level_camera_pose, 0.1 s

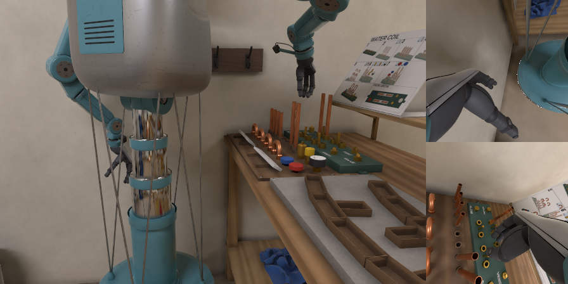R 333 99 1110, -8 99 -12, 67 14 73, 23, tips 15 27 124, 21 65 125, 4 66 125. L -395 456 1167, -27 85 -44, -44 -52 -73, 96, tips 15 12 123, 21 -106 124, 4 -106 125. Base. Camera 1078, 0 25 97, 100 0 0
R583525528492599488567514573023t500500500i500500500m500500500 L401614542473585456456448427096t500500500i500500500m500500500 B500500500

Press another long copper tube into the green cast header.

R576526524492599487568515572023i500499499
